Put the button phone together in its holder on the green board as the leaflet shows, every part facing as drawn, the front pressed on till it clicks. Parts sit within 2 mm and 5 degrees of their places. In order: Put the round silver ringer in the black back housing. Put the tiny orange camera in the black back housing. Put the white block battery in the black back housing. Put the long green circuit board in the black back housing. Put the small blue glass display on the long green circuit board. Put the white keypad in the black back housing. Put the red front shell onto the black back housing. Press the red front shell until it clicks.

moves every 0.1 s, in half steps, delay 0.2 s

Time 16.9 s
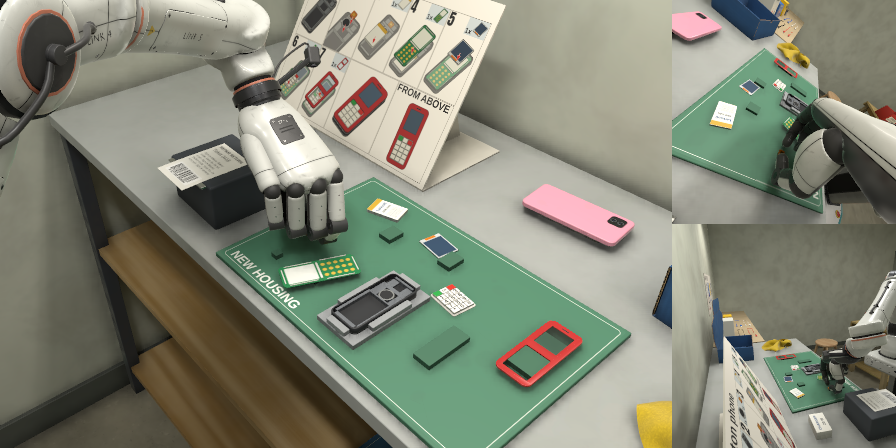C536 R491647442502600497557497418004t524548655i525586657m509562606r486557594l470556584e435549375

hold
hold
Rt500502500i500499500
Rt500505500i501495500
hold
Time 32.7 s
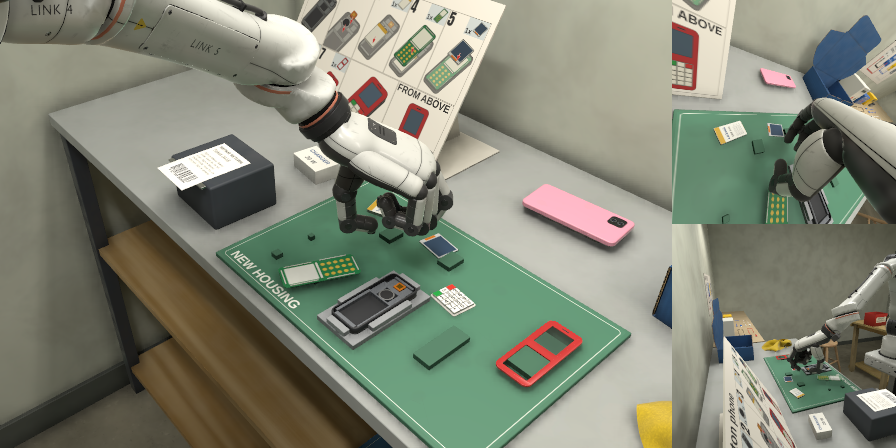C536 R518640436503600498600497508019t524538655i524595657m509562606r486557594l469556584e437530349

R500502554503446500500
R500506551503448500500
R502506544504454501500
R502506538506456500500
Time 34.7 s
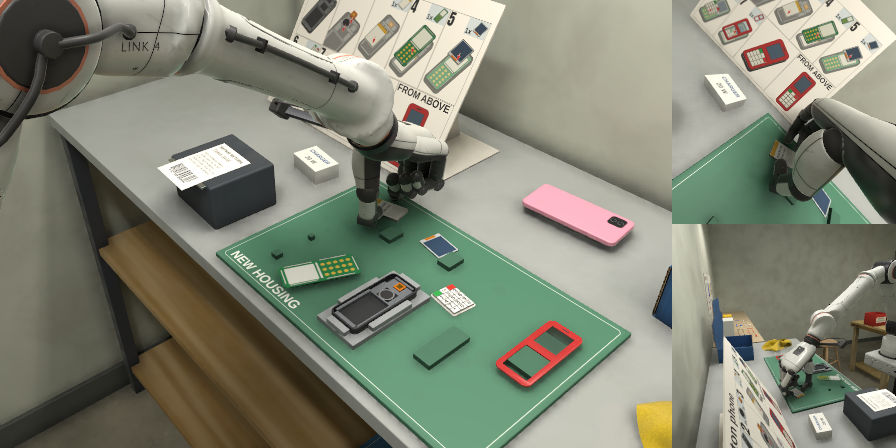C536 R518650460502600502555497584019t524538655i524595657m509562606r486557594l469556584e448537355

R499498499
Rt500504500i500495500
hold
Ri500495500
Rt501502500i501494500
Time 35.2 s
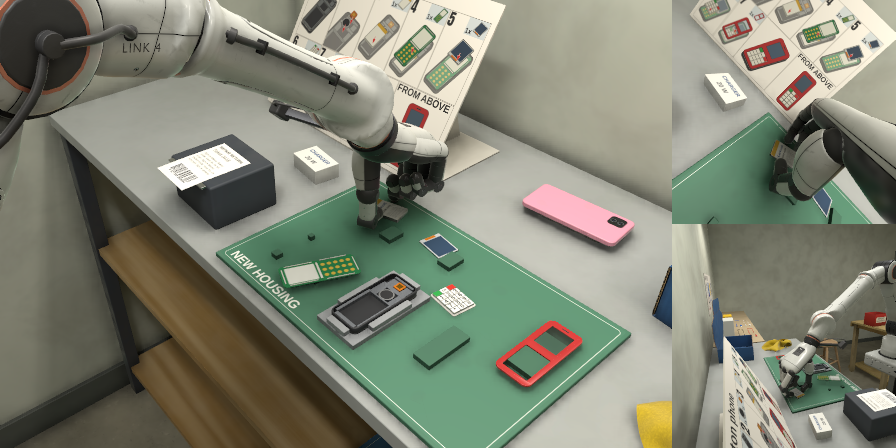C536 R518650460502600502555497584015t524541655i524592657m509562605r486557594l469556584e448537355

Rt500502500
Rt500499499i500498499
Rt500502497i500497497m500500496r500501496l501500497
Rm500499495r500500496l501501496
R500496497t501505498i501495498r500500496
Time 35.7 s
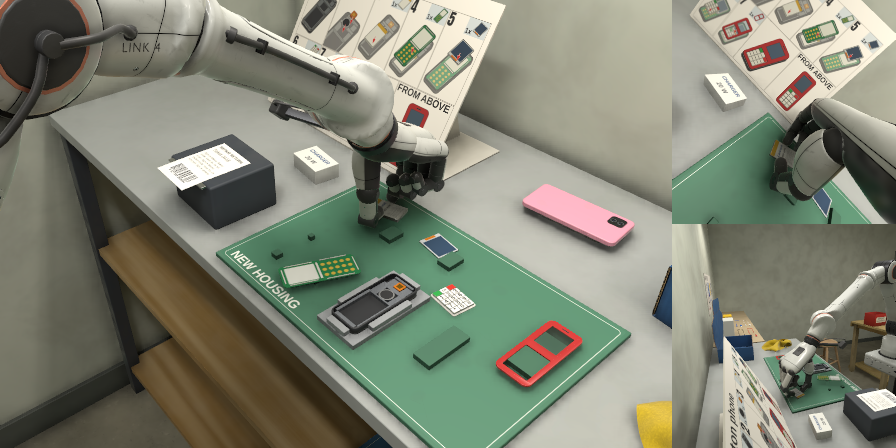C536 R518650460502600502555497584014t524540655i525590657m509562605r486557593l469556584e448537355

R500490497m500500495r500500496l501501497
R500484497m500500495r500500496l500501497
R499480499t500505499r500501496l500501497
R499476499m500500496r500501496l500501497
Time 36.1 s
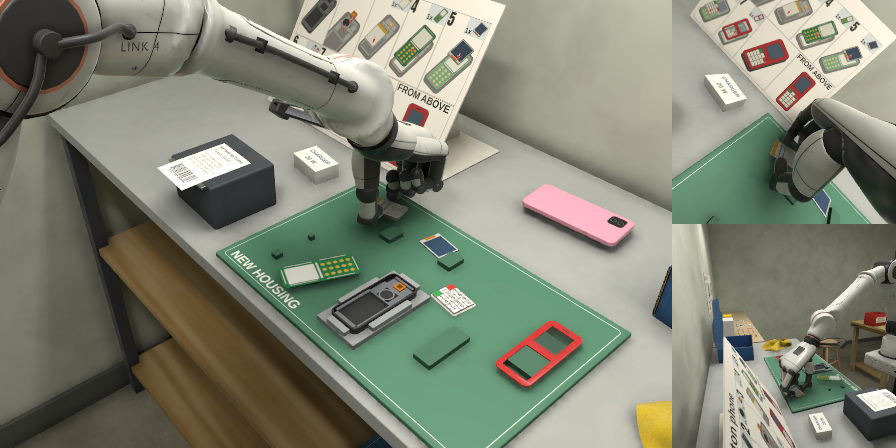C536 R519648460502600502555497584014t525540654i525589657m509561598r486557587l470557579e447537355

R500472500
R501476499m500501497r500501497l500501497
R500488497
Rm500502498r499502498
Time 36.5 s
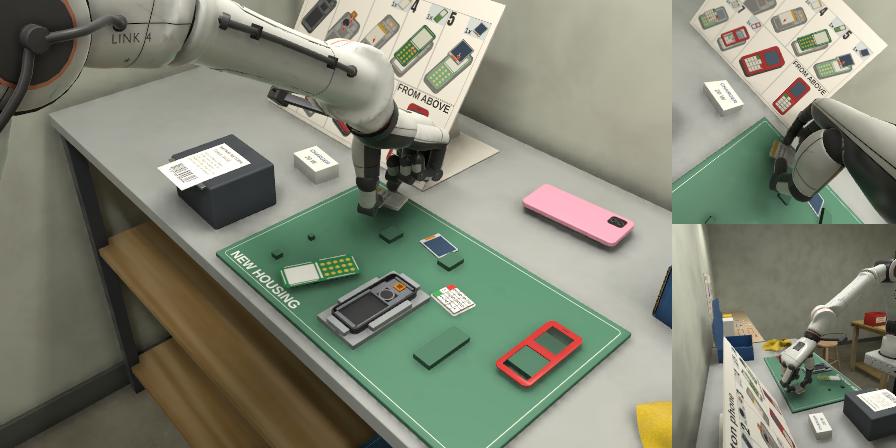C536 R519643460502600503555497584014t524540655i525589657m509562594r486558583l469559575e446536353

hold
hold
R499492493500512500500
R497488486500524500500
R496486479500530500500
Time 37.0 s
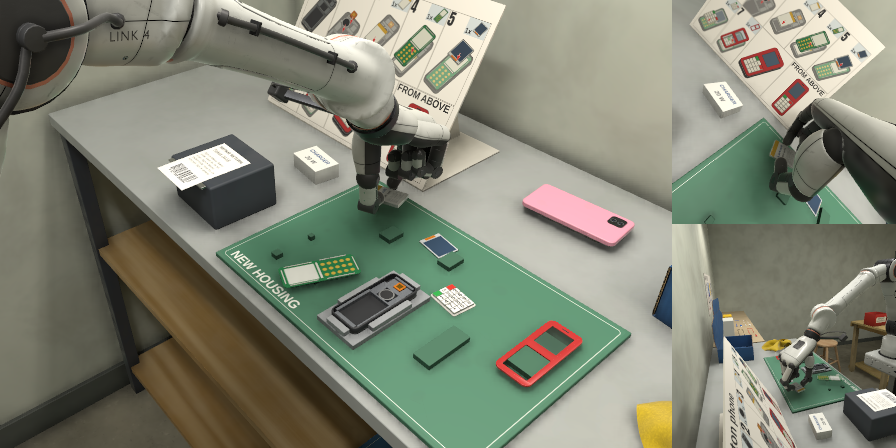C536 R519643459502600502556497583015t524540655i525589657m509564592r485560582l469559574e446535353

R494488472500534500500
R494490463500538500500
R491490458500540500500
R490492451500544500500
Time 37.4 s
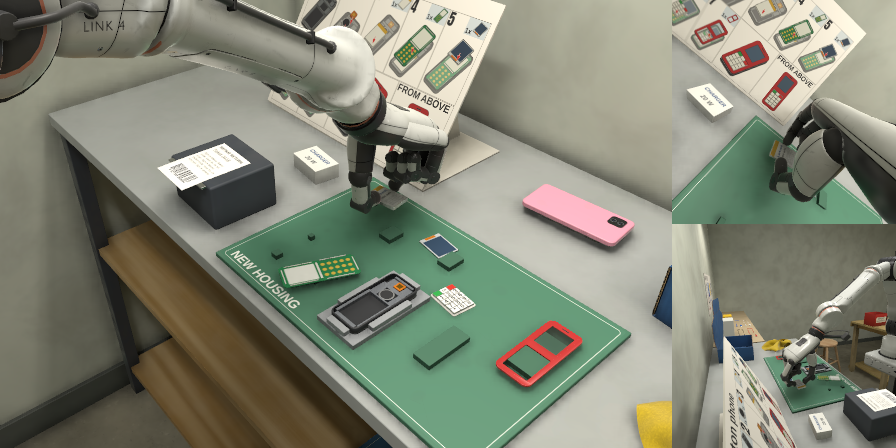C536 R518641453502600503576497565015t524540655i525589657m509564592r485560582l469559574e441532350

R490492442500550500500
R490492436499552501500
R488494432497554500500
R488496429497556500500
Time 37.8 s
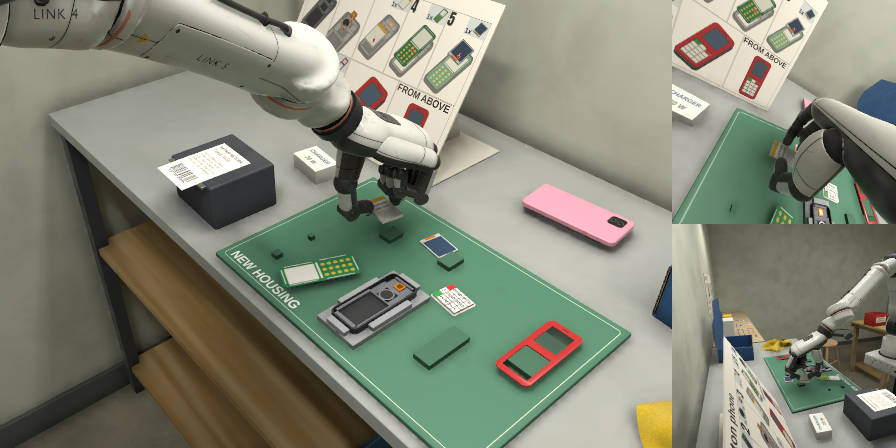C536 R516640444502600504592497538015t524540655i525589657m509564592r485560582l469559574e436528346

R487498428497556500500
R487500428499556501500
R487502428499556501500
R487502431497554500500
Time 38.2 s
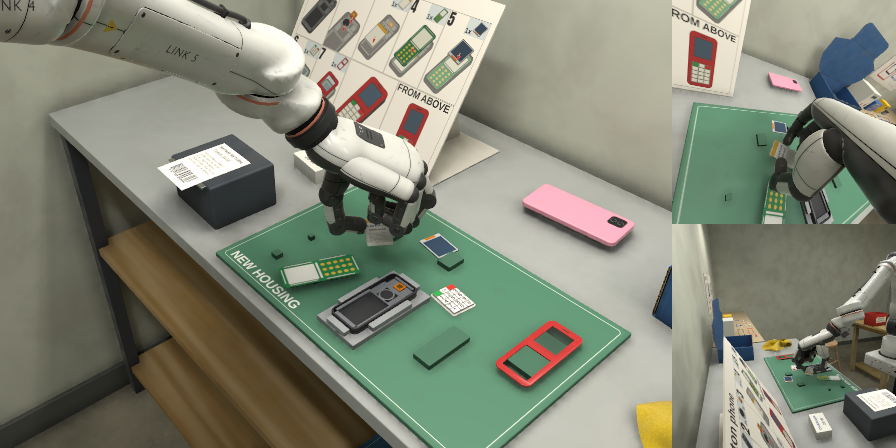C536 R513639429503600503600497498015t524540655i525589657m509564592r485560582l469559574e432526343

R488504435497552500500
R488506441499550501500
R490508445499548501500
R491508452497546503500
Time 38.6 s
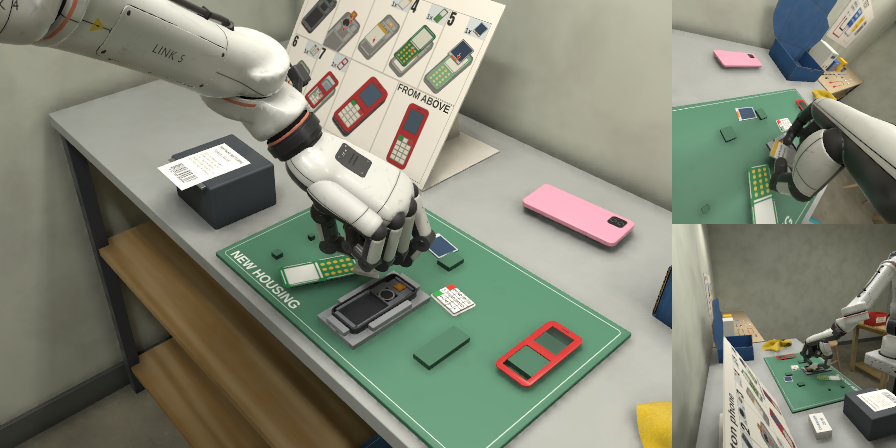C536 R511640414505600503591497458015t524540655i525589657m509564592r485560582l469559574e431526343

R493508459497542503500
R494510469499536501500
R496514479497532500500
R499512490497522500500
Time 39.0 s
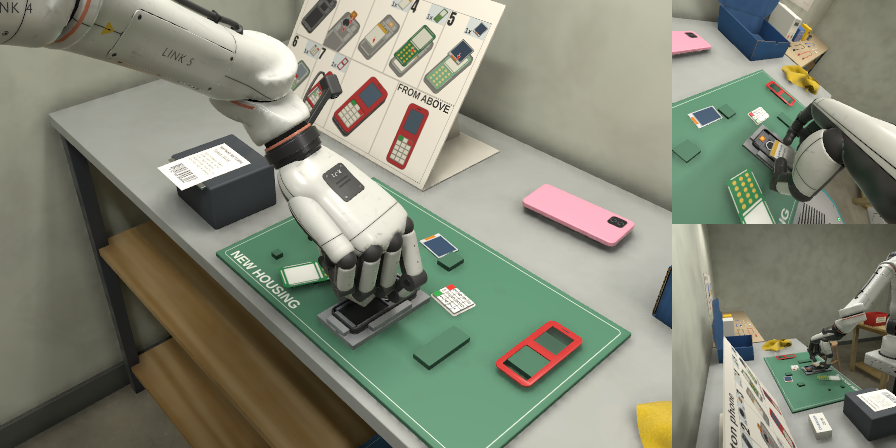C536 R509642405505600502573498431015t524540655i525589657m509564592r485560582l469559574e433527345

R500508494
R500504497
hold
hold
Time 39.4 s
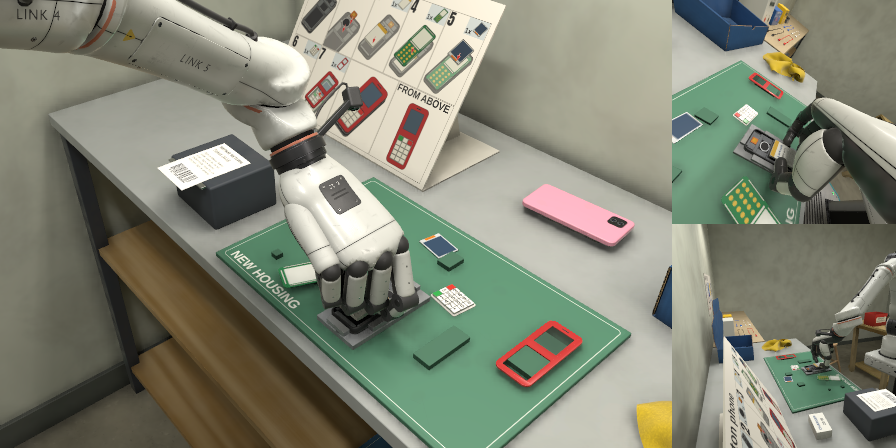C536 R509644403505600500563497422015t524540655i525589657m509564592r485560582l469559574e435529348

R499498499501500499500
R499500499507502496500
R499500499511504491500
R499500499
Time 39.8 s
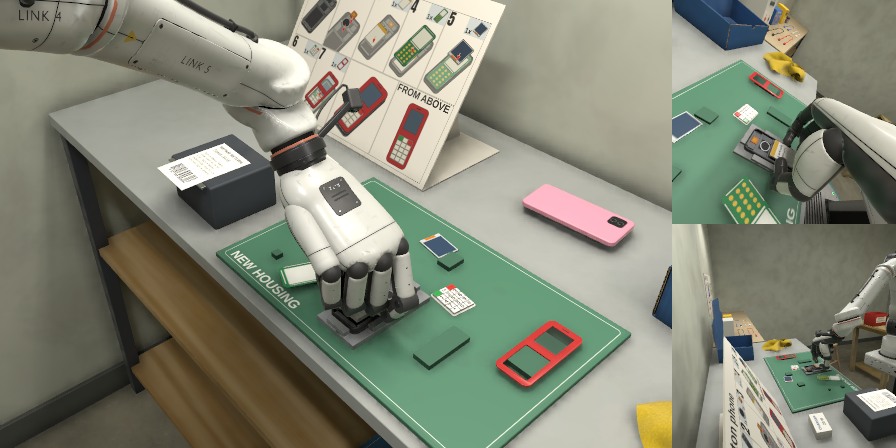C536 R509644403506600501563497422015t524540655i525589657m509564592r485560582l469559574e435529347

R499502499
hold
hold
hold
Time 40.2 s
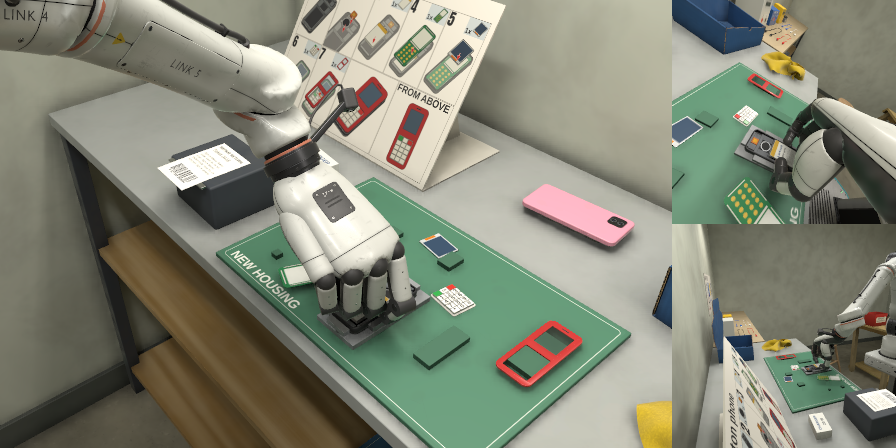C536 R509645403509599505562498421015t524540655i525589657m509564592r485560582l469559574e434528347

Rt500502499i500498499
Rt499500500i500499500
Rt500499500i500501500
Rt500498500i500502500
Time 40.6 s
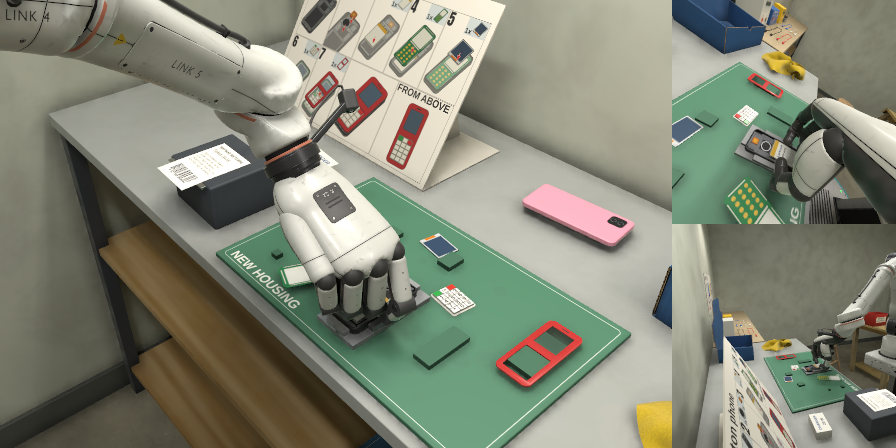C536 R509645403509599505562498421015t524540655i525589657m509564592r485560582l469559574e434528347

Rt500497500i500503500
Rt500499500i499503500m500499504r500499503l500499502
Rt500501500m500499508r501497505
Rm500500509r500498509l501497505
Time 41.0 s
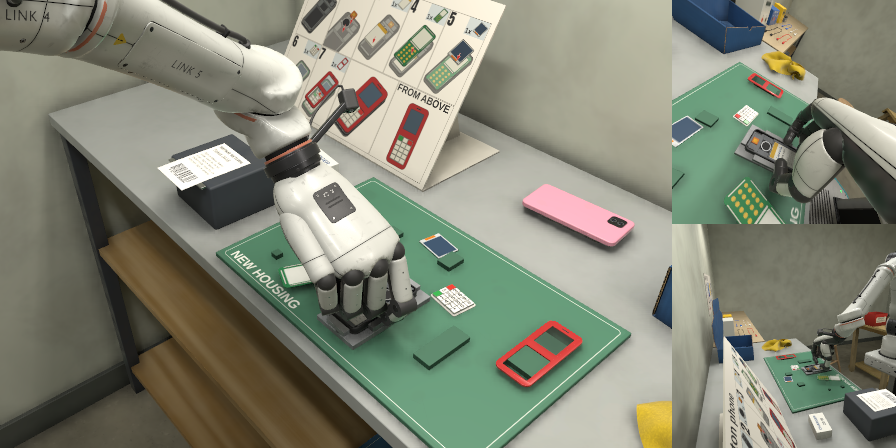C536 R509645403509599505562498421018t524538655i525592657m509563592r485560582l469559574e434528347

R499494499m500500508r500499507l501499504
R499486499m500499506r500500506
R496478504500504500500t499495500i499505500m500500503l500500502
R487474516500512503500i499506500m500500502r500500502l500500502
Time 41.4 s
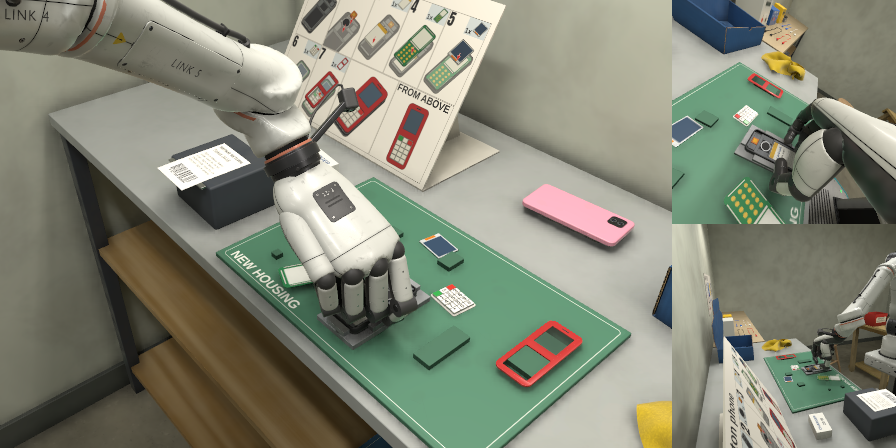C536 R509643403509599505561498421017t524539655i524593657m509562604r486557592l469557580e434528346

R473478533497522506500l500500502
R462488547496526507500t500498500r500500501l500500502
R454498558496530507500l501500502
R452508560494530509500
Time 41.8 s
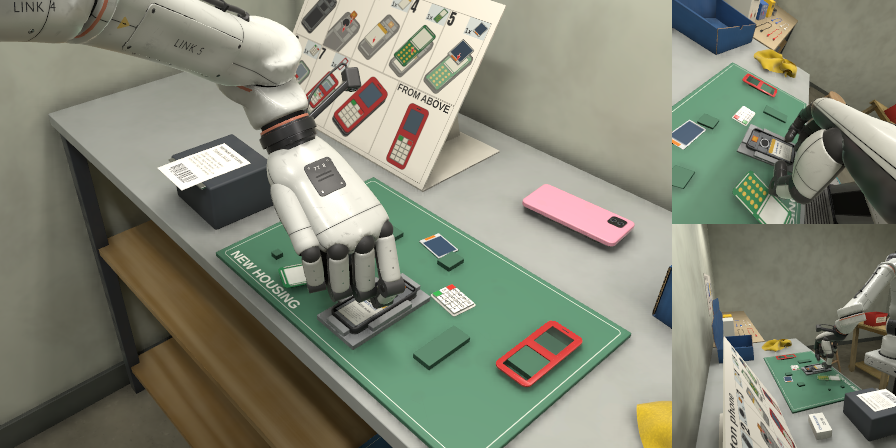C536 R504639410507600502550499413025t523535655i523599657m509562605r486557593l469557582e435531352

R458522551496528510500l501499501
R469536537497524508500l500499501
R482532521500516506500l500499501
hold
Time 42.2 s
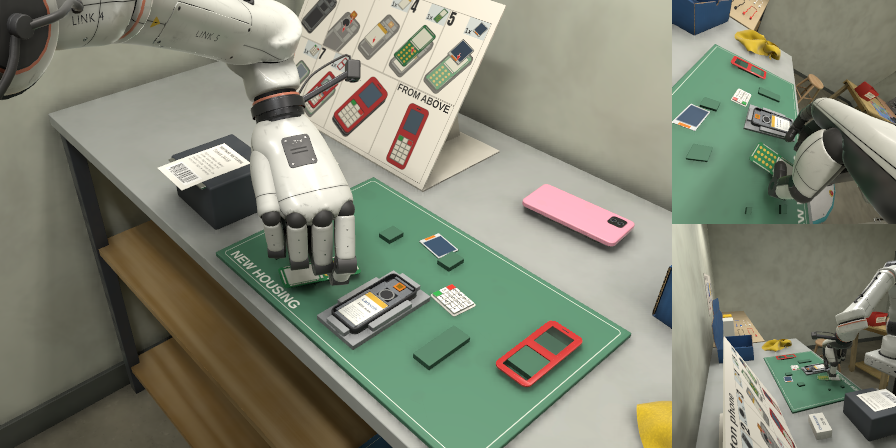C536 R495644421502600497531497405025t524534655i523599657m509562605r486557594l470556584e438541365

R500500500
hold
R500500497
R500502497
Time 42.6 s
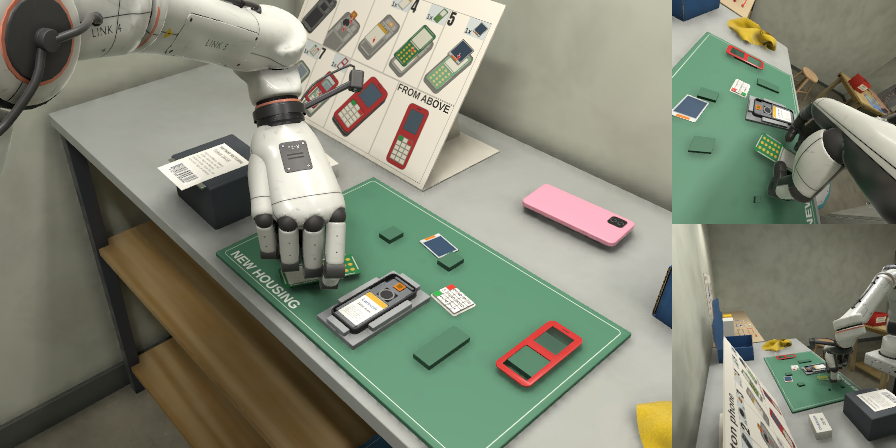C536 R494646422501600498528498404025t524534655i523599657m509562605r486557594l469556584e439542367

R500506497
R501510499
R501510499
R500506497
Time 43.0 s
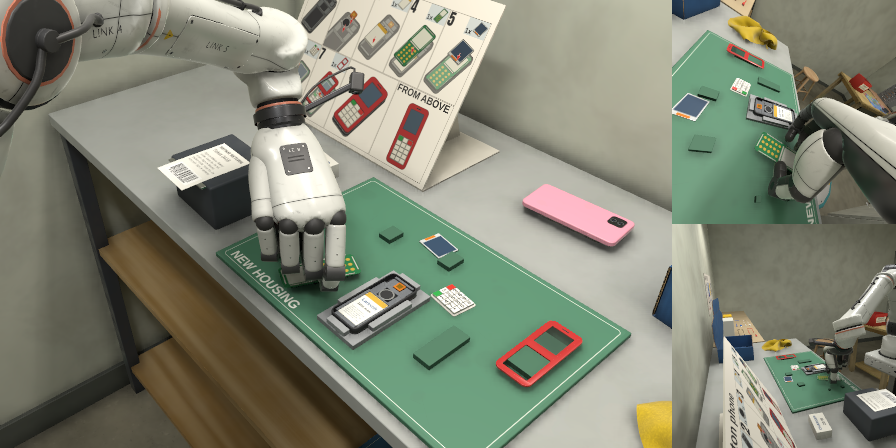C536 R494647422501600498528498404025t524534655i523599657m509562605r486557594l469556584e439543367

R500502497
R500500497
R500500497
Rt500504500i500497500
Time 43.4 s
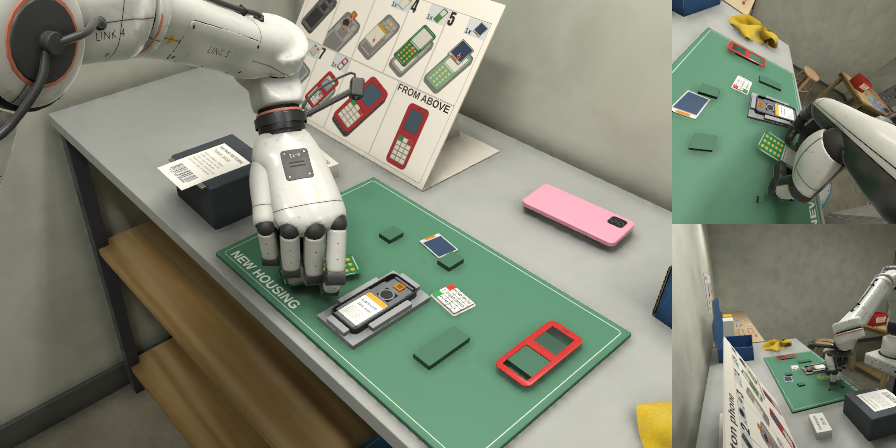C536 R494648422501600498528498404025t524534655i523599657m509562605r486557594l469556584e440543368

Rt501506500i501494500
hold
Ri501494500
Rt499500499i500498499
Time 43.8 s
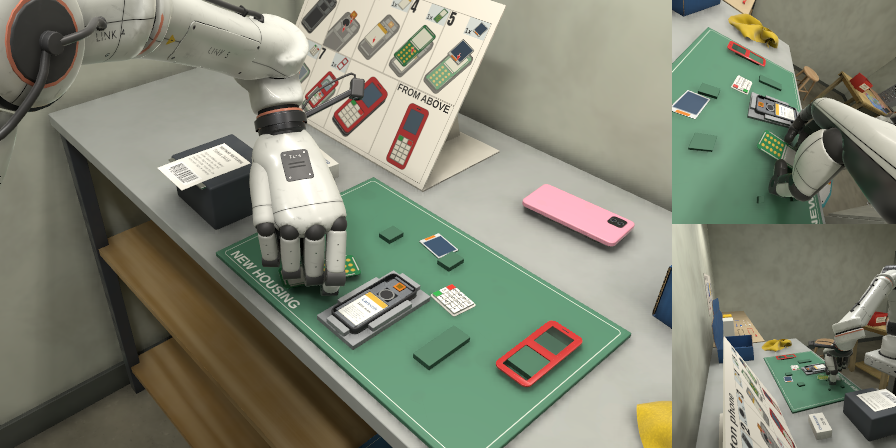C536 R494649422501600498528498404019t524538655i524595657m509562605r486557594l469556584e440543368

Rt500502499i501496498m500500497r500500497l501500498
Rm500499495r500500496l501501496
R500496497t501504499i501496499r500500496
R500490497m500500496r500500496l500501497
R500484497m500501497r500501497
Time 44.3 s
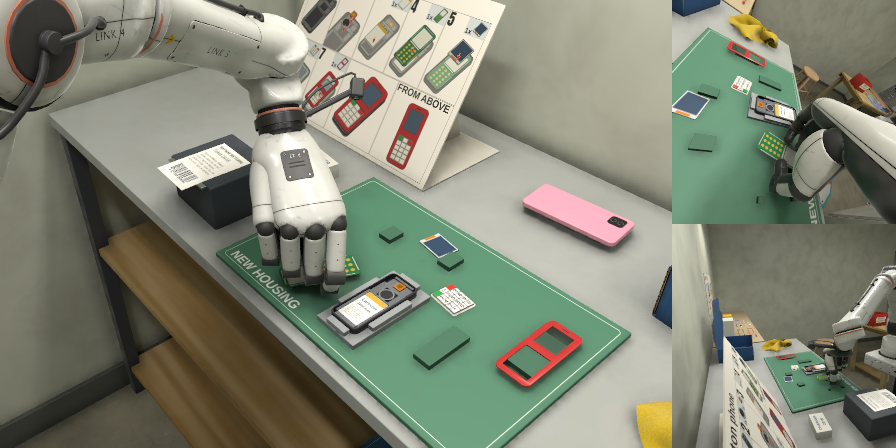C536 R494648422501600498528498404018t524538654i525593656m509562601r486557591l470556581e439543367

R500478500i500497499m500501497r500501497l500500498
R500474500
R500474497
R500482497
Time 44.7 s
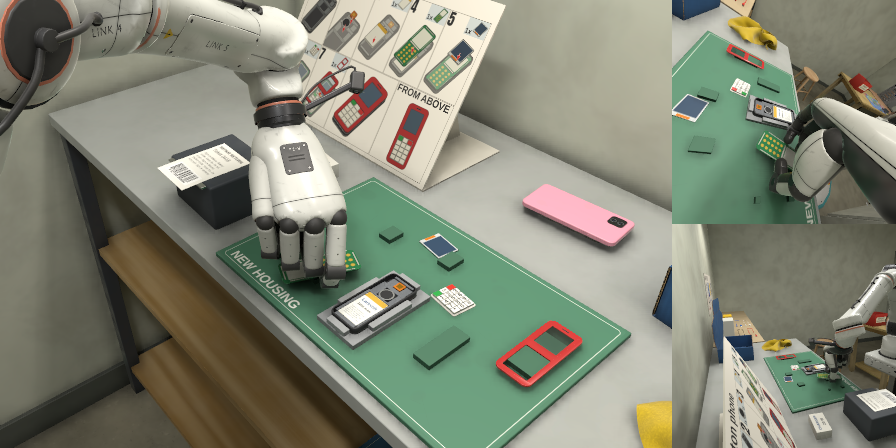C536 R494645422501600498528498404017t524539654i525593656m509562597r486558587l470557579e439542366

hold
hold
hold
R500496497501488501500
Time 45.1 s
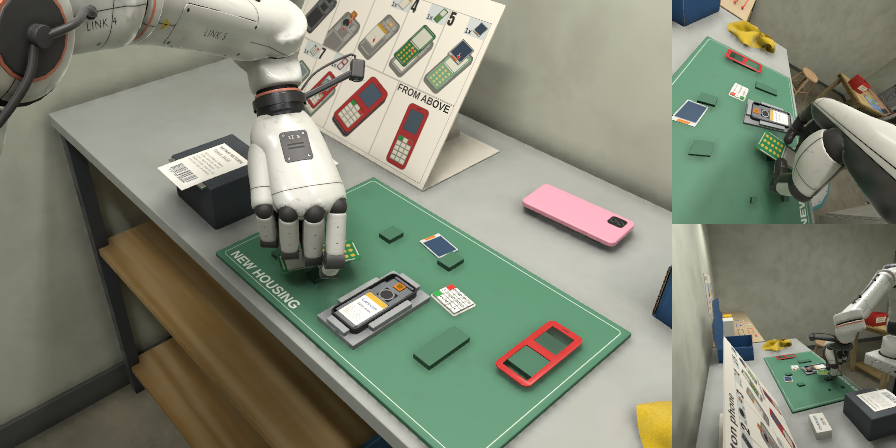C536 R494642422501600498528498404017t524539654i524593656m509562597r486558586l470557578e439541366

R501492496503478500500
R503490494503470500500
R503490494504468501500
R504492493506464503500
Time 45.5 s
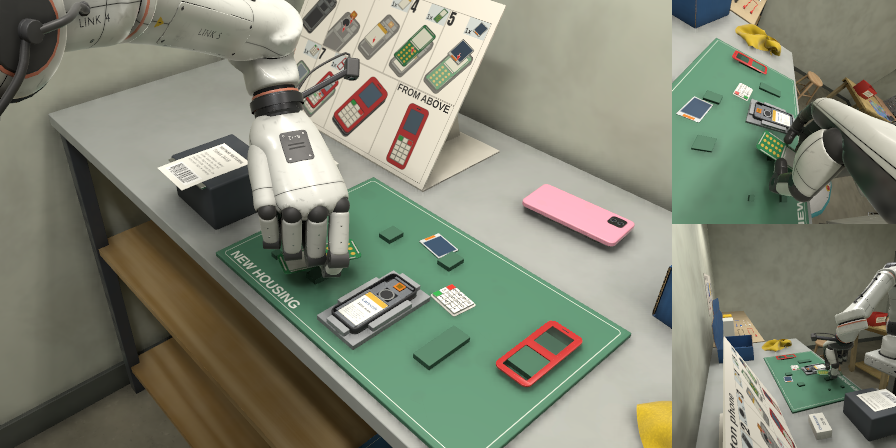C536 R494641422500600499538499408017t524539654i524593656m509562597r486558586l470557578e437538363

R506492491506462503500
R507490490504460501500
R508490491504458501500
R510492490504456504500
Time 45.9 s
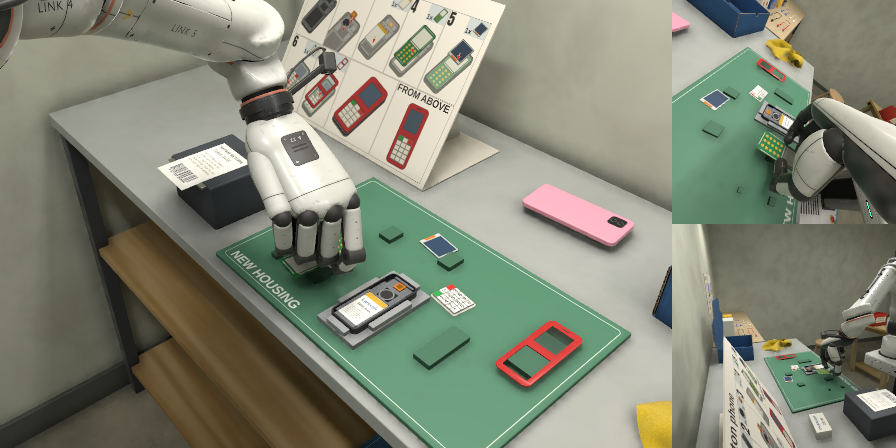C536 R495640421497600502562503422017t524539654i524593656m509562597r486558586l470557578e433532355

R510492490504454504500
R510492490503450503500
R511492489503450503500
R511492489503450503500
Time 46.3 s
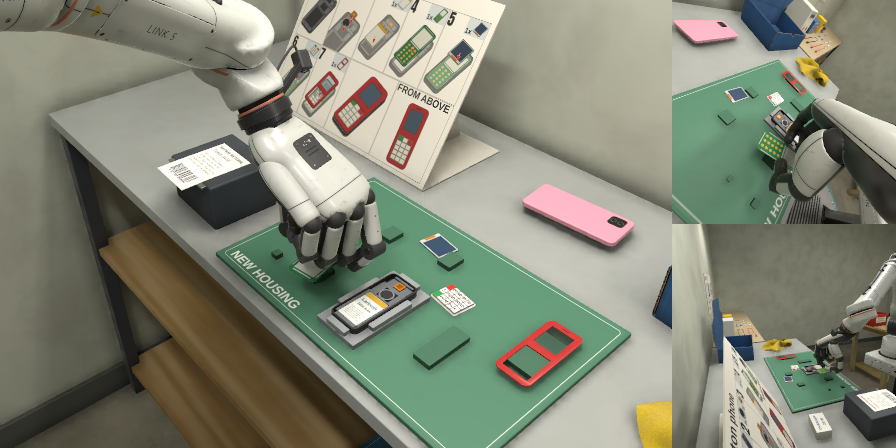C536 R497639420493600503585508448017t524539654i524593656m509562597r486558586l470557578e430526345

R511492489503446503500
R511494489503444503500
R514494489503444503500
R514494489501444501500
